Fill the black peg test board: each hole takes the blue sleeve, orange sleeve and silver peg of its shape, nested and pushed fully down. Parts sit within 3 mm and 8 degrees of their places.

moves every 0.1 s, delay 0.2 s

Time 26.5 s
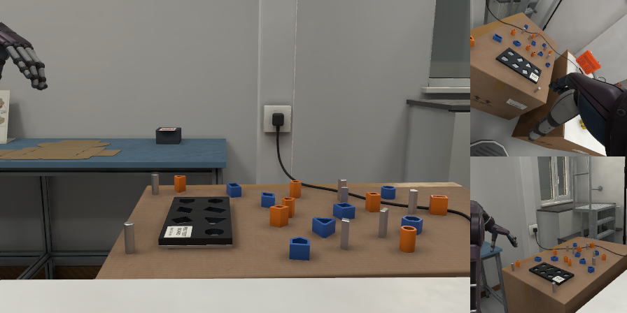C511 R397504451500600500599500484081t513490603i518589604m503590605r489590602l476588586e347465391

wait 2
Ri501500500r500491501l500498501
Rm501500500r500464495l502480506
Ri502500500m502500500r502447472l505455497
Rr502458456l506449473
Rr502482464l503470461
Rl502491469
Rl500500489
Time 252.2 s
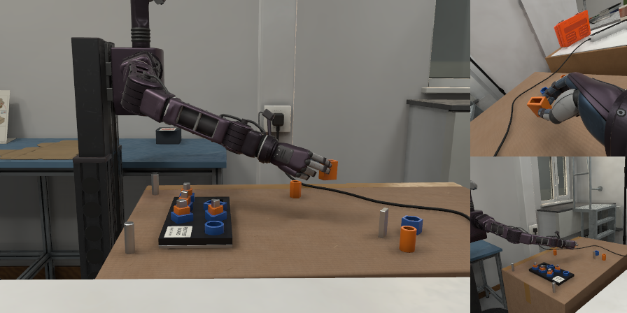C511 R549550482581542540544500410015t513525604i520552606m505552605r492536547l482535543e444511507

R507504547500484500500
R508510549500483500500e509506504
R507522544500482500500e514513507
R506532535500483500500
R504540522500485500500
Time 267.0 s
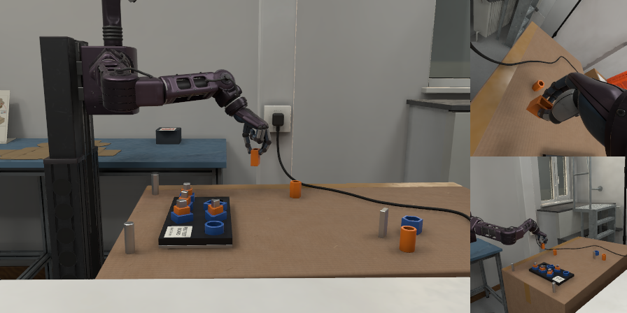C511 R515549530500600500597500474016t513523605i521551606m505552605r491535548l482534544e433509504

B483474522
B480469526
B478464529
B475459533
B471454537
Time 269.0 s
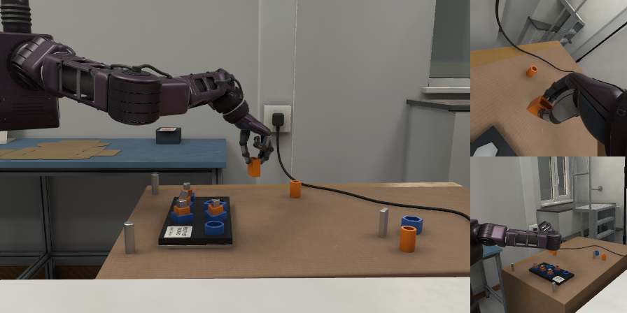C511 R512549499500600500595500532016t513523605i519551606m505552605r491535548l482534544e460509430

B466445544
B469450541
B471453538
B473457535
B475461532
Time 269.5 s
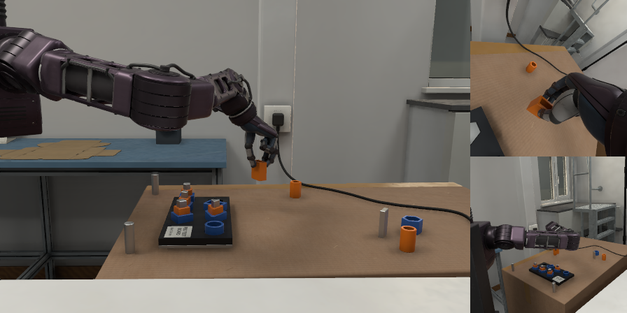C511 R515549490500600500588500547016t513523605i519551606m505552605r491535548l482534544e473509414

B479467527
B482472523
B485477518
B489482514
Rt500509498m501497499 B493488509
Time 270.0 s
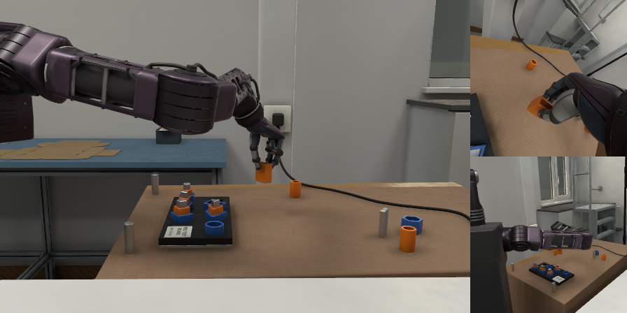C511 R517549485500600500584500555016t513523605i519551606m505552605r491535548l482534544e481509407

B496494505
hold
hold
hold
hold
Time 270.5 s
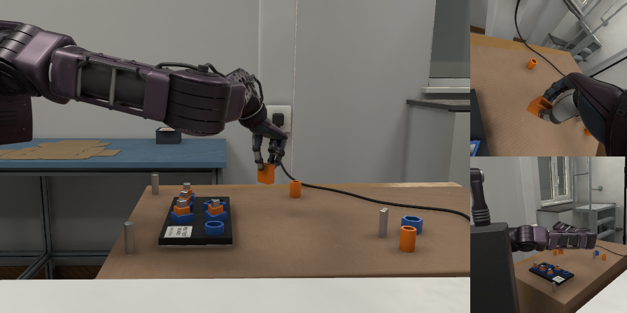C511 R518549484500600500582500557016t512523605i519551606m506552605r491535548l482534544e485509404

R498500499
R489499499500496500500
R479499499500492500500
R466499497500487500500
R456500495500484500500
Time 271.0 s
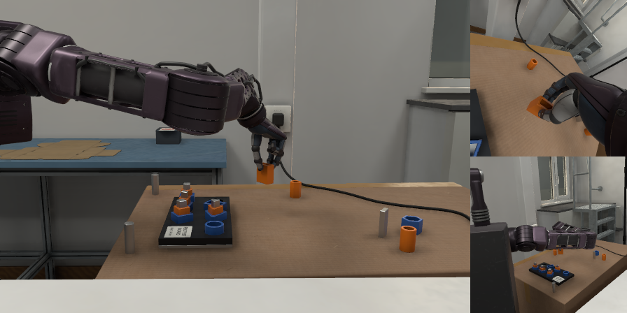C511 R517549484500600500581500558016t512523605i519551606m506552605r491535548l482534544e484508403

R448500495500480500500
R447503495500479500500t502509498i500495499
R456513496500480501500
R467523497500482501500
R482526498500487501500
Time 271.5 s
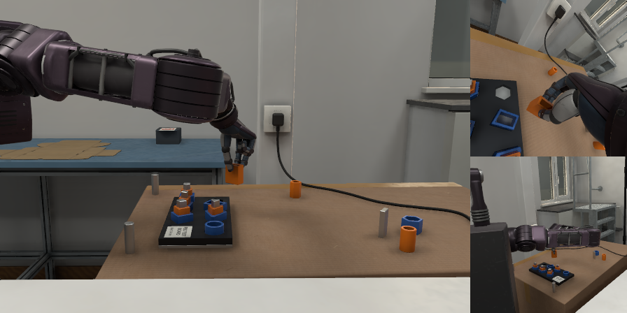C511 R498550482501600500563500577016t512523605i520551606m506552605r491535548l482534544e482503396

R491522499500492500500
R497513500
hold
hold
hold
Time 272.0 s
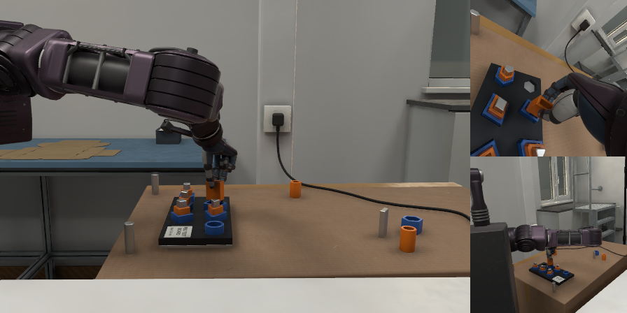C511 R489559481500600500547500588016t512523605i520551606m506552605r491535548l482534544e481504394

hold
hold
R500500501
hold
hold
R499500501t503509498i499495498m499496498
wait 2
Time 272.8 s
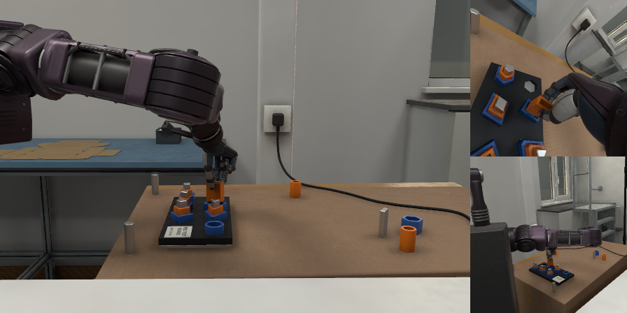C511 R489559481500600500547500588016t512523605i520551606m506552605r491535548l482534544e481504394

R499500501500502501500
R500501501501504502500
R500503501
R500505500t500509498m500498499
R499506500
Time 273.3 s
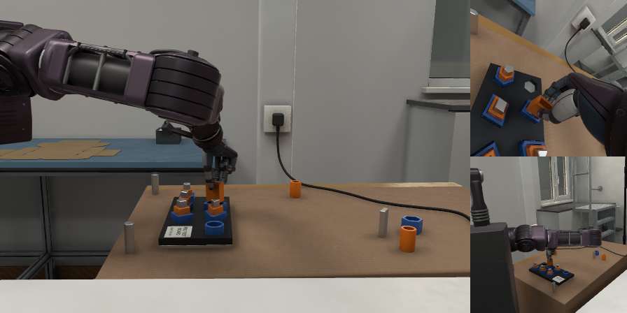C511 R489560481498600501550500587016t514523605i520551606m505552605r491535548l482534544e481504394

R499508500
R499511500
R499514500
R499515501
R499514501
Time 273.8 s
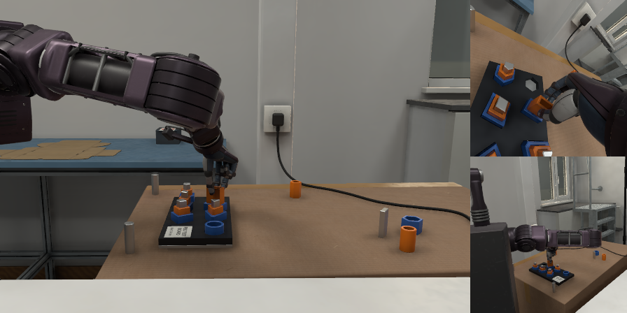C511 R489563481498600501550500586016t513523605i520551606m505552605r491535548l482534544e481505395

R499509501
R499504500
hold
hold
Rt501504499i499497499m500499500
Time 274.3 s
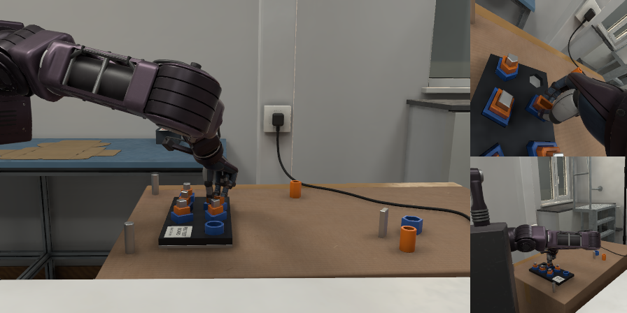C511 R489568481498600501550500586016t513523605i520551606m505552605r491535548l482534544e481508395

Rt500499500i500499500m500499500
Rt500498500i500502500m500502500
Rt500496500i500504500m500505500
Rt500491499i501514499m500512500r500500501l500500501
Rt500491500i500514500m500515501r500500503
Rt500495500i500509500m500509501r500499503l500499504
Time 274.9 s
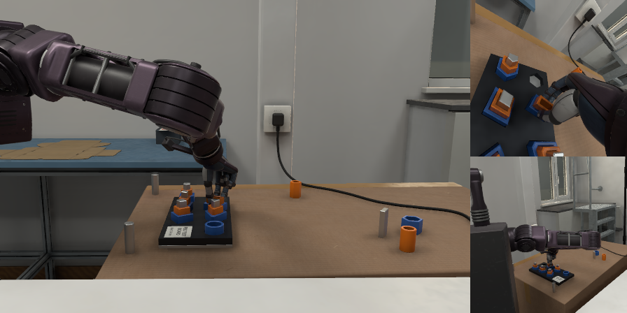C511 R489568481498600501550500586020t513521605i520553606m505554604r491535548l482534544e481508395

Rm500503500r500498503
Rm500499500r500498503l500500503
Rl500500501
R499494501r500500502l500500501
R499485501500502500500
